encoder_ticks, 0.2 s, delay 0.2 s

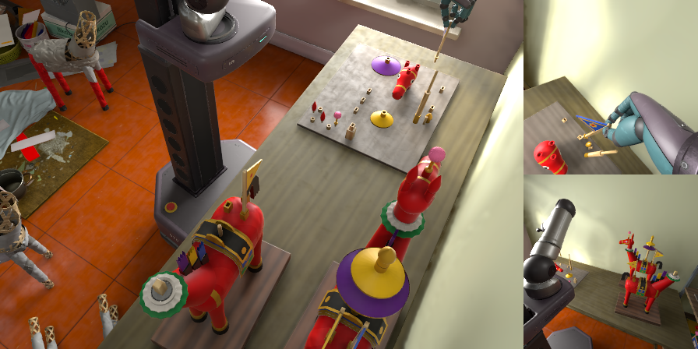R joints -21 54 49 84 -91 50 84, 500 466 981, 8 0 -100, 92 38 7, 0, tips 15 37 125, 16 54 126, 7 44 67, -10 41 60, -22 41 55. Torso joints 718. Base. Camera 734 -622 1672, -37 45 -81, 77 63 0
1808,2659,2609,2998,1013,2612,3001,0,15,37,125,16,54,126,7,44,67,-10,41,60,-22,41,55,718,0,0,2048

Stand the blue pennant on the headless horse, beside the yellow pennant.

2094,2475,2747,3244,1108,2447,2817,0,16,44,123,17,48,124,7,44,67,-10,41,59,-21,41,55,716,0,0,2048
